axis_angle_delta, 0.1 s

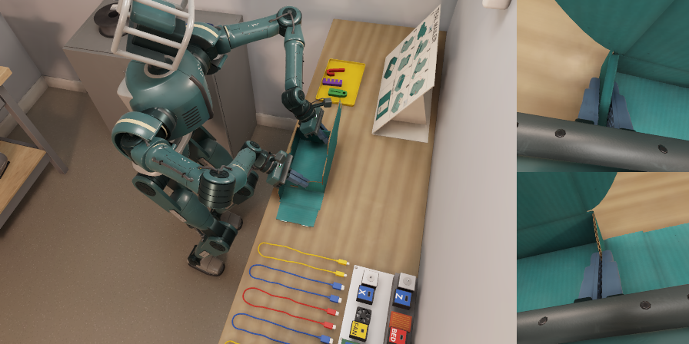R 494 -75 44, 85 4 -53, 5 -100 -1, 2. L 516 137 31, 57 2 -82, 5 -100 1, 10. Base. Camera 702 -816 1198, -26 52 -81, 94 33 -9

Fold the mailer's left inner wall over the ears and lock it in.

right position: 0.0 -0.2 -0.3; rotation: 0.09 -0.39 -0.92 0.2; gripper: 0.0
left position: 0.2 0.3 -0.1; rotation: 0.35 -0.30 0.89 1.1; gripper: 0.5
